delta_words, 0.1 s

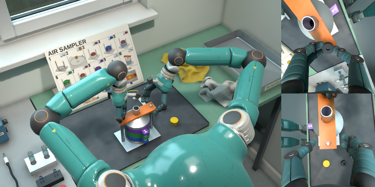R 27 1063 1022, -43 86 -26, -51 1 86, 65, tips 0 -42 145, 12 40 146, -12 41 146. L -93 1046 950, 0 100 0, -7 0 -100, 23, tips 0 21 145, 12 -18 146, -12 -18 146. Base. Camera 1222, -1 70 72, 100 1 0

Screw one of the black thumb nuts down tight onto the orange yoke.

R right 0t500500500i500500500 L left 2 away 1 cw 29 close 15t500495499i500503499m500502499 B500500500
